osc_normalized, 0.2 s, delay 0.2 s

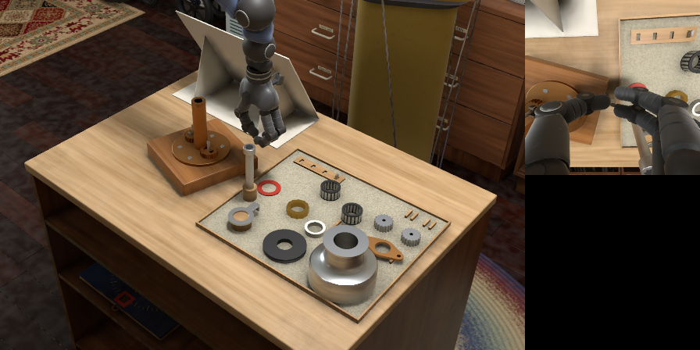R 648 -330 114, -1 -1 -100, 56 83 -1, 4, tips 0 -15 159, 15 12 160, -15 13 160. Base. Camera 2101 -10 1175, -77 -16 -62, -21 98 0

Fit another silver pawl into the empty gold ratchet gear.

[0.022, -0.135, 0.013, -0.002, -0.005, -0.397, 0.97, 0.000, 0.000, 0.000, 0.000, 0.000, 0.000, 0.000, 0.000, 0.000, 0.000, 0.000, 0.000]
